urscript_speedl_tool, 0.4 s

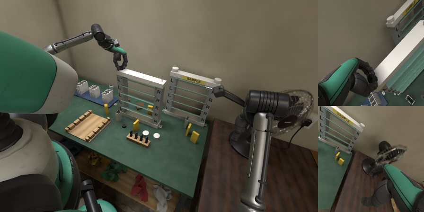R 300 360 338, 2 100 -1, 64 -1 77, 66, tips 15 6 125, 23 87 126, 6 87 126, -10 40 66, -21 39 60. L -185 383 822, 1 100 0, -61 0 -79, 19, tips 19 -30 124, 23 -65 125, 5 -65 124, -10 -40 59, -21 -40 54. Base. Camera 721, 6 62 78, 99 -10 0

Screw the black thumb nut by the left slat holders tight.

speedl(in_tool([0.000, 0.000, 0.000, 0.00, 0.00, 0.00]), a=5) # right
rq_move(81) # right
set_thumb([0.000, 0.000, 0.000]) # right
set_index([0.000, 0.000, 0.000]) # right
set_middle([0.000, 0.000, 0.000]) # right
set_ring([0.000, 0.000, 0.000]) # right
set_little([0.000, 0.000, 0.000]) # right
speedl(in_tool([0.000, 0.002, 0.002, 0.01, 0.01, 1.23]), a=5) # left
rq_move(244) # left
set_thumb([-0.002, 0.017, 0.011]) # left
set_index([0.001, -0.009, 0.005]) # left
set_middle([-0.001, -0.008, 0.003]) # left
set_ring([0.000, -0.002, -0.003]) # left
set_little([-0.001, -0.003, -0.006]) # left
set_base([0.000, 0.000, 0.000])
